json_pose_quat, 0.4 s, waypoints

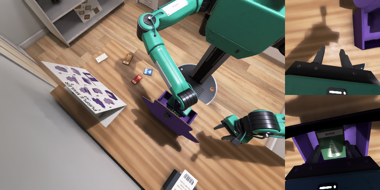R 623 2 919, 0 -1 -100, -1 -100 1, 73. L 582 241 967, 19 -7 -98, -35 -94 0, 45. Base. Camera 864 -19 1628, -26 -23 -94, -65 76 -1
{"right": {"position": [0.623, 0.002, 0.919], "rotation": [0.005, 1.000, -0.004, 0.002], "gripper": 0.073}, "left": {"position": [0.582, 0.241, 0.967], "rotation": [0.019, 0.979, -0.176, 0.098], "gripper": 0.045}, "base": [0.000, 0.000, 0.000]}

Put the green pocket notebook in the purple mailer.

{"right": {"position": [0.623, 0.005, 0.845], "rotation": [0.004, 1.000, -0.004, 0.003], "gripper": 0.068}, "left": {"position": [0.582, 0.240, 0.967], "rotation": [0.019, 0.979, -0.175, 0.101]}}
